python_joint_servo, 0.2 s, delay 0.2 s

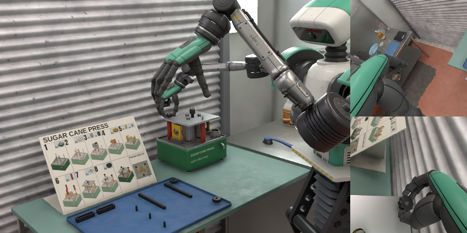R joints 33 89 -40 51 120 -56 -48, 386 -722 232, 0 0 -100, 100 0 0, 29, tips 15 25 125, 24 68 126, 6 71 125, -10 40 65, -21 39 58. L joints 89 41 -44 95 62 -109 38, 504 207 526, 0 0 -100, -100 0 0, 96, tips 15 12 123, 21 -106 124, 4 -106 125, -13 -107 122, -28 -104 102. Torso joints 446. Base. Camera 689 1153 739, -17 -95 -26, -98 18 -4
right.servo_j([0.571, 1.548, -0.698, 0.897, 2.101, -0.978, -0.837])
right.gripper.move(0.029)
right.move_thumb(0.015, 0.025, 0.125)
right.move_index(0.024, 0.068, 0.126)
right.move_middle(0.006, 0.071, 0.125)
right.move_ring(-0.010, 0.040, 0.065)
right.move_little(-0.021, 0.039, 0.058)
left.servo_j([1.553, 0.712, -0.771, 1.660, 1.089, -1.900, 0.667])
left.gripper.move(0.096)
left.move_thumb(0.015, 0.012, 0.123)
left.move_index(0.021, -0.106, 0.124)
left.move_middle(0.004, -0.106, 0.125)
left.move_ring(-0.013, -0.107, 0.122)
left.move_little(-0.028, -0.104, 0.102)
torso.move(0.446)
base.move(0.000, 0.000, 0.000)

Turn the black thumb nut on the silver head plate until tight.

right.servo_j([0.617, 1.461, -0.600, 0.779, 2.021, -1.122, -0.999])
right.gripper.move(0.011)
right.move_thumb(0.017, 0.041, 0.121)
right.move_index(0.023, 0.059, 0.124)
right.move_middle(0.006, 0.064, 0.123)
right.move_ring(-0.010, 0.040, 0.063)
right.move_little(-0.020, 0.039, 0.057)
left.servo_j([1.553, 0.714, -0.770, 1.665, 1.090, -1.903, 0.669])
